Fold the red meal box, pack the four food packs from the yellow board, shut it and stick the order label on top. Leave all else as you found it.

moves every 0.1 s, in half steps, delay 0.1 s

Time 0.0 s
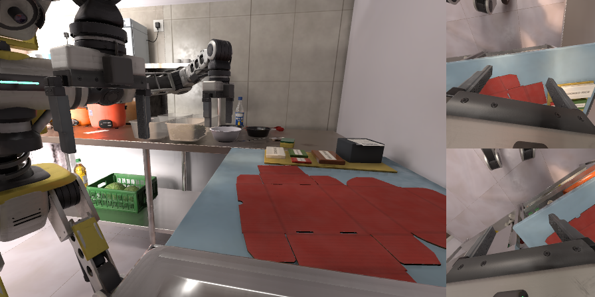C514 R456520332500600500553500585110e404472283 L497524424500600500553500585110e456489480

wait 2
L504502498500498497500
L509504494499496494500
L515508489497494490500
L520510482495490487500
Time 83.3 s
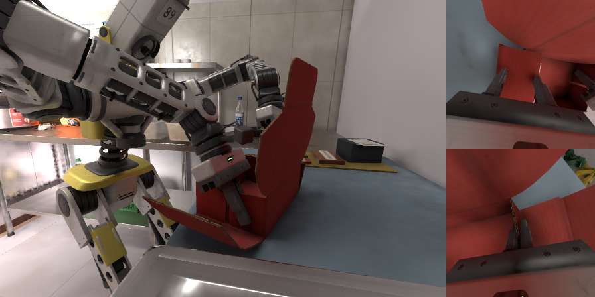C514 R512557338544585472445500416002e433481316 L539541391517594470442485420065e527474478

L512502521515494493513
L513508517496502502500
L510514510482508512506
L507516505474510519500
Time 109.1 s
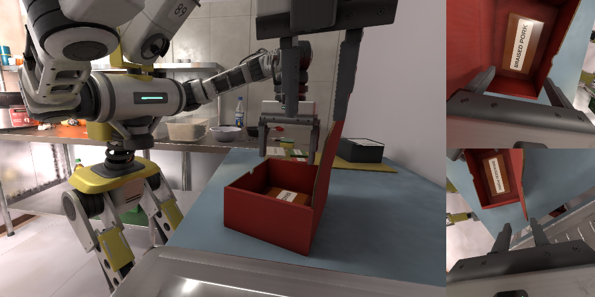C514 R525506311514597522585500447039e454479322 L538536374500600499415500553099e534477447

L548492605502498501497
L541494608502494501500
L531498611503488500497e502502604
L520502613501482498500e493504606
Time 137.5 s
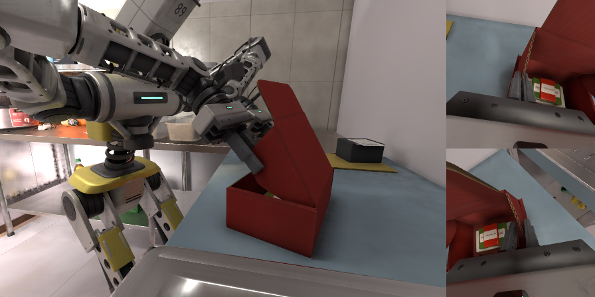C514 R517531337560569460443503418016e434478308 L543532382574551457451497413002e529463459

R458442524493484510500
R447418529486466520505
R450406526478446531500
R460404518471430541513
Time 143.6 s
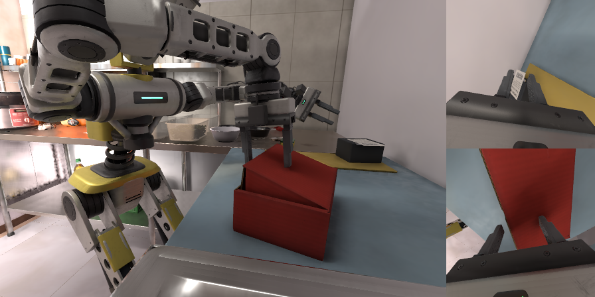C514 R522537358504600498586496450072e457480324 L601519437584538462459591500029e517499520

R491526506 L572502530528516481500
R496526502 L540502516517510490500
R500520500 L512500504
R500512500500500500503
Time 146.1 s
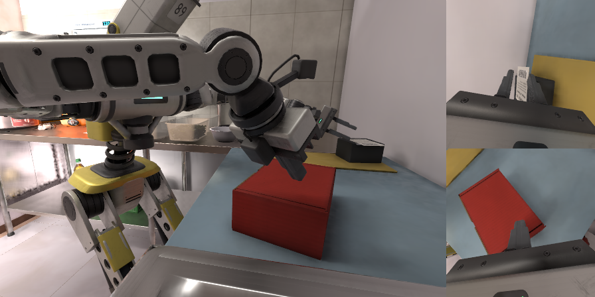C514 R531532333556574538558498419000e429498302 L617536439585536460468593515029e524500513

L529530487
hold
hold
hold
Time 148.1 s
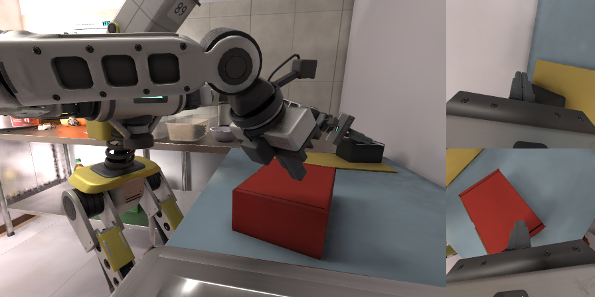C514 R531532333556574538558498419000e429498302 L628539433585536460467593515000e531501503

L499500502
L499502502
hold
hold
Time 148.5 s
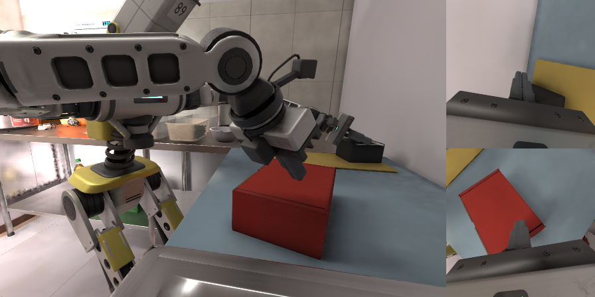C514 R531532333556574538558498419000e429498302 L628539434584536460467593515000e531501503

hold
L500486503
L501470506
L499452512
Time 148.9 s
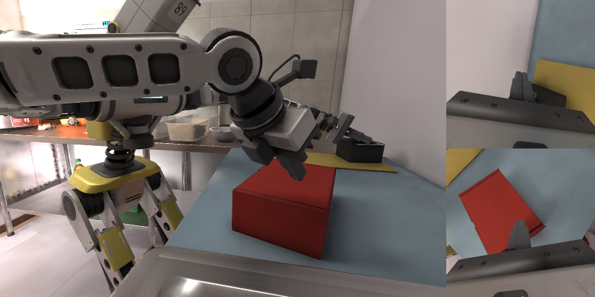C514 R531532333556574538558498419000e429498302 L628536434585536460467593515000e530499504

L499438519
L501430526
L502428528
L501428530
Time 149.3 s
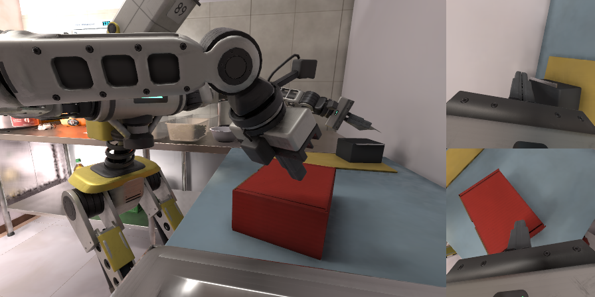C514 R531532333556574538558498419000e429498302 L628521439584536460467593515000e527494508

L500434532
L500458520
hold
hold
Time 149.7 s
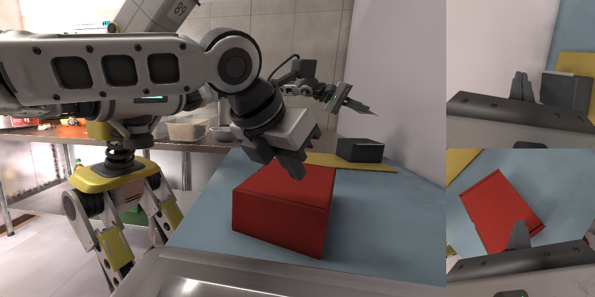C514 R531532333556574538558498419000e429498302 L628512444584536460467593515000e525493510

hold
L458498465499524502500
L418496429498548506500
L402494417499556509500
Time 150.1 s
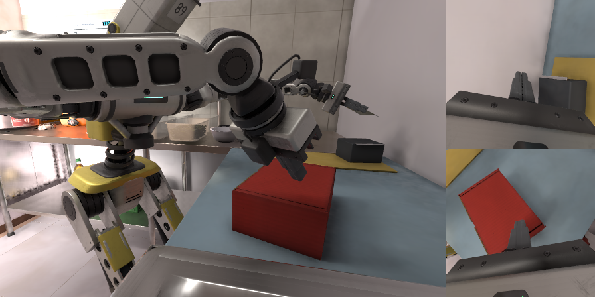C514 R531532333556574538558498419000e429498302 L619512436576537446468593520000e523494513

L398496415500556510500
L396498418500558510500
L395498420501558508500
L395502420501558508500
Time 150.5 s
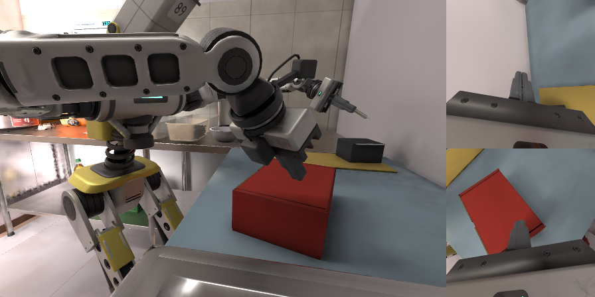C514 R531532333556574538558498419000e429498302 L597511419545542421473591533000e523495514

L392504420503558510500e515488479
L393508423504558508500
L393508426505558506500
L394514429507558507500
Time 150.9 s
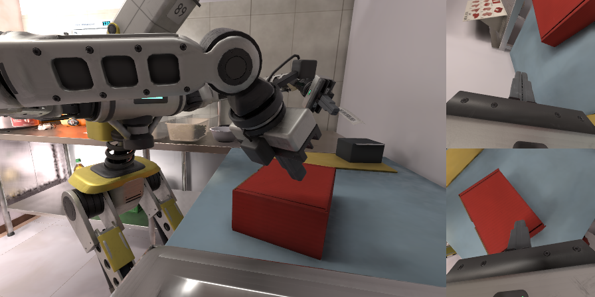C514 R531532333556574538558498419000e429498302 L574512402505546411485588545000e527493507

L395514430507558507500
L397518431507556507500
L397520434507556505500e534492428
L399522435508556503500e532488417
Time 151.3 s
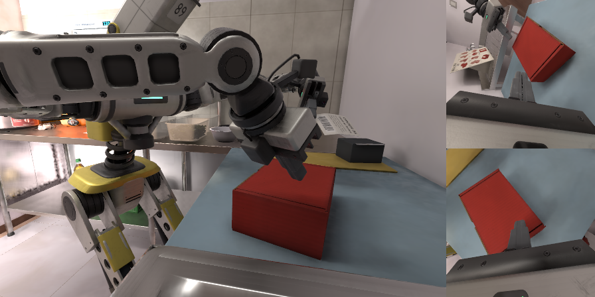C514 R531532333556574538558498419000e429498302 L551516387466550420503585552000e535492494

L402522437509556501500e529492408
L401524439509554501500e525498400
L409522445509550501500e518500400
L444514468504532501500
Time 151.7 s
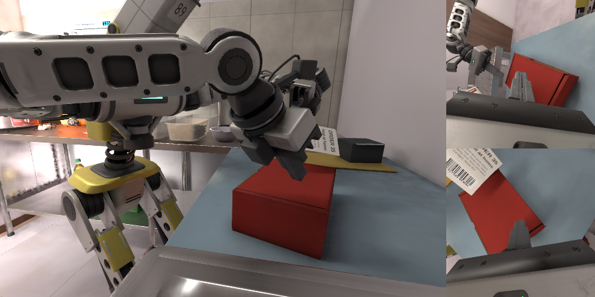C514 R531532333556574538558498419000e429498302 L530521374437554444524582553000e540491472

L483504490
L500500500
hold
hold
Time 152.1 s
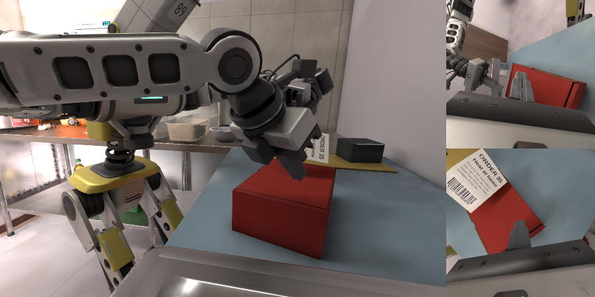C514 R531532333556574538558498419000e429498302 L528522372434554447526582552000e540491470

hold
L502500501
hold
hold
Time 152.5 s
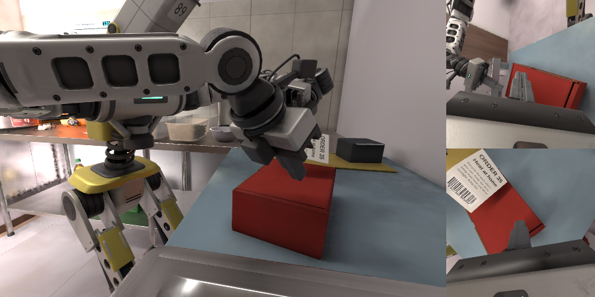C514 R531532333556574538558498419000e429498302 L528522372435554447526582552000e540491470

L487524481
L474548464
L479554470
R504502505 L492546487
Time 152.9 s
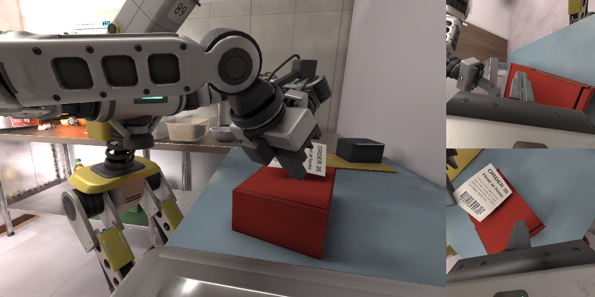C514 R531533333556574538558498419000e429498302 L524530367434554447526582552000e541495466

R521508530 L500538500
R539516552500498500500 L504532508e502510501
R541516559 L506524509499500502500e500504507
R533510550 L504516505e500508507
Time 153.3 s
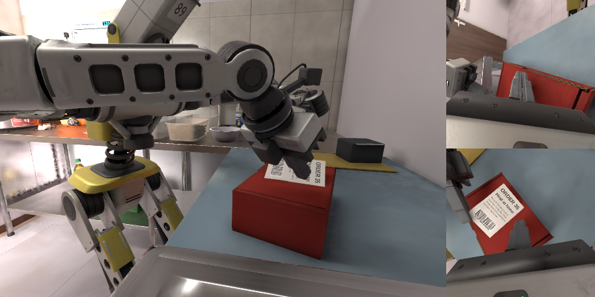C514 R538535342555574538559498419000e437498305 L525537368434553447525582551000e541497466

R516504529 L500510503499500502500
hold
hold
R500500500 L500500500
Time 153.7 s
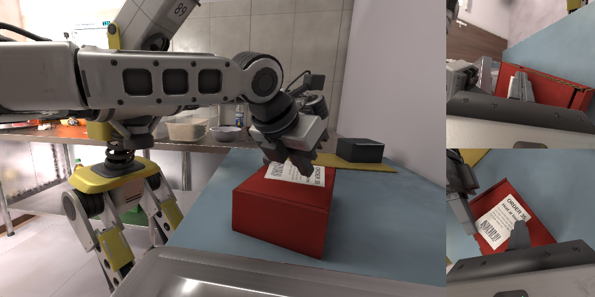C514 R540536346555574538559498419000e440498306 L525538368434553447525583551000e541499466

hold
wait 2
R499500502
hold
hold
